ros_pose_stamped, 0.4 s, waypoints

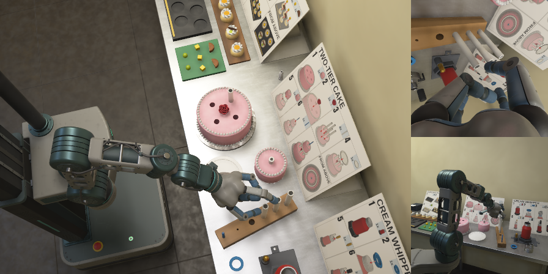R 602 -316 1008, 68 -31 -66, 60 -28 75, 14, tips 0 28 121, 26 0 158, 0 62 157, -26 0 158. Base. Camera 471 -631 2286, 2 40 -92, 97 -21 -7
pose: {position: {x: 0.6017, y: -0.3159, z: 1.0083}, orientation: {x: 0.767, y: 0.494, z: 0.222, w: 0.344}}
gripper: {position: 0.0145}
thumb: {thumb_x: 0.0000, thumb_y: 0.0285, thumb_z: 0.1208}
index: {index_x: 0.0261, index_y: 0.0000, index_z: 0.1575}
middle: {middle_x: 0.0000, middle_y: 0.0619, middle_z: 0.1575}
ring: {ring_x: -0.0264, ring_y: 0.0000, ring_z: 0.1580}
base: {forward: 0.0000, left: 0.0000, turn_left: 0.000}

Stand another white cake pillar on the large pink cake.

pose: {position: {x: 0.6015, y: -0.3183, z: 1.0063}, orientation: {x: 0.768, y: 0.490, z: 0.223, w: 0.348}}
gripper: {position: 0.0142}
thumb: {thumb_x: 0.0000, thumb_y: 0.0286, thumb_z: 0.1207}
index: {index_x: 0.0268, index_y: 0.0000, index_z: 0.1579}
middle: {middle_x: 0.0000, middle_y: 0.0620, middle_z: 0.1574}
ring: {ring_x: -0.0265, ring_y: 0.0000, ring_z: 0.1579}
